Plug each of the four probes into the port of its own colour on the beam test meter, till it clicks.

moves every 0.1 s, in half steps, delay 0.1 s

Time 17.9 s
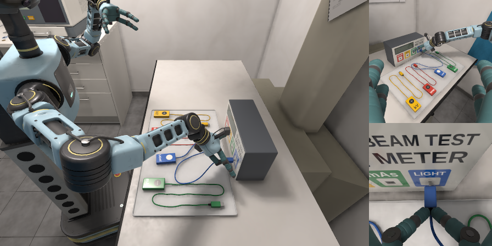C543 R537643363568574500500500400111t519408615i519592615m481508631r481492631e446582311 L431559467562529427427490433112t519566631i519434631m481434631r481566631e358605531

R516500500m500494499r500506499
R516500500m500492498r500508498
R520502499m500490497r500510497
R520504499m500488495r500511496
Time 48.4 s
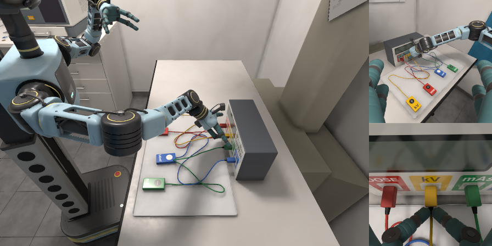C543 R538643395569573501501500400111t519408615i519592615m481510630r481493630e459582333 L431559467562529427427490433112t519566631i519434631m481434631r481566631e358605531

Rm500491495r500511495
Rm500496500r500505499
R497500497m500498502r500499501
Rm500498502r500498502
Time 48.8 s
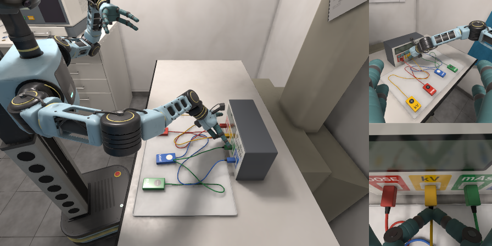C543 R538643395569573501501500400111t519408615i519592615m481508629r481497629e458582333 L431559467562529427427490433112t519566631i519434631m481434631r481566631e358605531

Rm500498501r500498501
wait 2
Rm500510500r500488501
hold
Rr500489501
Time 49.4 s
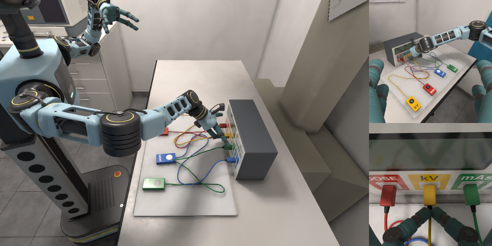C543 R538643395569573501501500400111t519408615i519592615m481509631r481492630e458582333 L431559467562529427427490433112t519566631i519434631m481434631r481566631e358605531

Rm500505500r500495500
hold
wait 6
R500498500
hold
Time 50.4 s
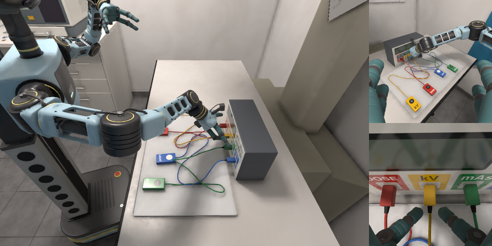C543 R538643395569573501501500400111t519408615i519592615m481518631r481482631e458582333 L431559467562529427427490433112t519566631i519434631m481434631r481566631e358605531

hold
R498498501
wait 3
R485482498t500527515i500470516m500544500r500456500
R472464497t500526516i500474516m500548500r500452500
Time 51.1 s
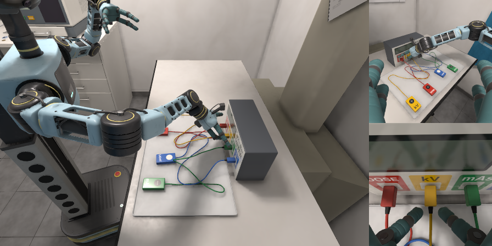C543 R538643395569573501501500400111t519408615i519591615m481519631r481481631e458582333 L431559467562529427427490433112t519566631i519434631m481434631r481566631e358605531

R451442495501500502500e489468474
R436428493499500504500
R420424487500500506500
R412426483500500506500
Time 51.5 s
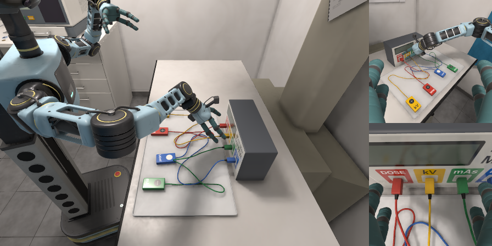C543 R529633394568573501501500400111t519433631i519567631m481564632r481436632e456578328 L431559467562529427427490433112t519566631i519434631m481434631r481566631e358605531

R414436482500500506500
R422446482500500506500
R440460485498500507500
R456472489
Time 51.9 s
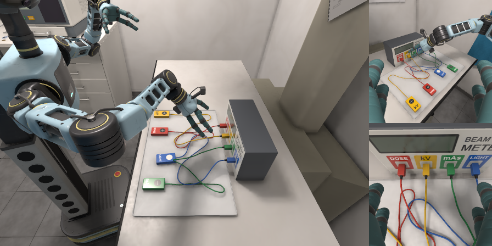C543 R515623391566575501501501400111t519434631i519566631m481566631r481434631e452574320 L431559467562529427426490433112t519566631i519434631m481434631r481566631e358605530

R474484495
hold
hold
R498498499
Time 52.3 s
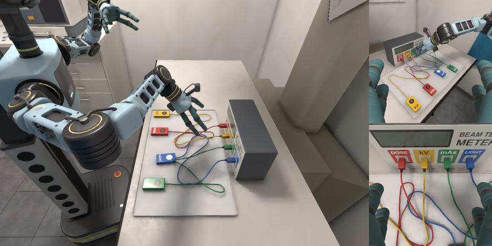C543 R511620390565576501501500400111t519434631i519566631m481566631r481434631e450573318 L431559467562529427427490433112t519566631i519434631m481434631r481566631e358605531

hold
hold
hold
hold
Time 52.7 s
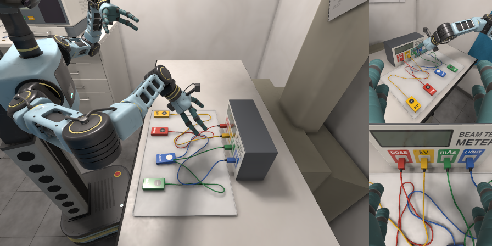C543 R511620390564577501501500400111t519434631i519566631m481566631r481434631e450573318 L431559467562529427427490433112t519566631i519434631m481434631r481566631e358605531

hold
hold
hold
hold
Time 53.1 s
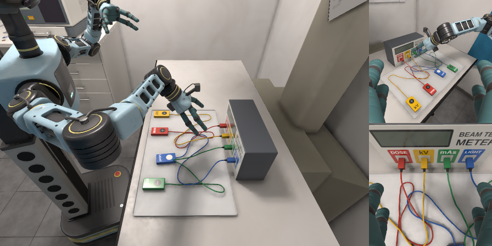C543 R511620390564577501501500400111t519434631i519566631m481566631r481434631e450573318 L431559467562529427427490433112t519566631i519434631m481434631r481566631e358605531

done
